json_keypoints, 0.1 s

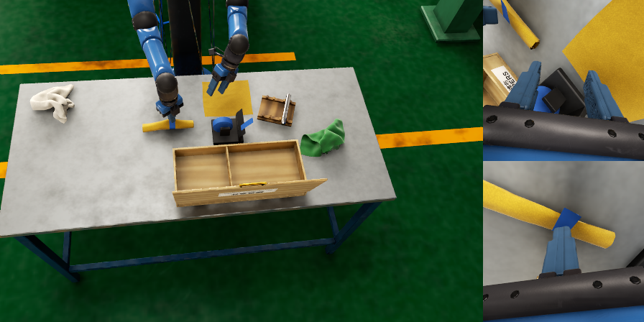R 573 -131 924, -1 1 -100, -50 87 1, 0. L 499 60 976, 24 -41 -88, -44 76 -48, 57. Base. Camera 1533 -129 2312, -46 15 -88, 18 98 8
{"right": {"points": [574.5, -131.9, 1043.6, 578.0, -139.4, 923.5, 568.0, -122.0, 923.8]}, "left": {"points": [469.6, 109.5, 1081.4, 481.9, 89.5, 957.5, 515.6, 30.5, 994.6]}, "base": [0.0, 0.0, 0.000]}

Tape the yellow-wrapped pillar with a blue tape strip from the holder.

{"right": {"points": [571.5, -130.8, 1044.3, 574.6, -139.5, 924.2, 567.3, -120.9, 924.3]}, "left": {"points": [471.1, 109.2, 1081.6, 481.7, 90.9, 956.8, 516.4, 29.1, 994.7]}, "base": [0.0, -0.2, 0.000]}
